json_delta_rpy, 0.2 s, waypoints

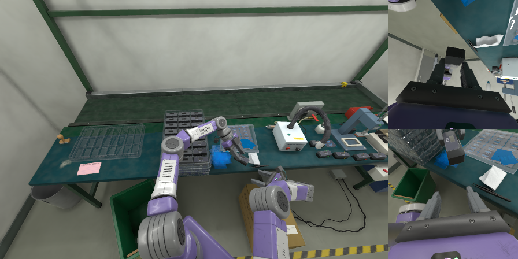R 549 49 76, 4 82 -57, 100 -4 1, 62. L 571 182 129, 3 -74 -67, 100 3 0, 39. Camera 29 52 910, 50 43 -75, 66 -75 0

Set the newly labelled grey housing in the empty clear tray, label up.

{"right": {"position": {"x": -12.0, "y": -21.1, "z": 16.0}, "rotation": {"roll": 0.0, "pitch": 0.2, "yaw": 0.3}}, "left": {"position": {"x": -1.6, "y": 4.4, "z": 54.0}, "rotation": {"roll": 0.0, "pitch": 0.0, "yaw": 3.0}, "grip": 0.35}}
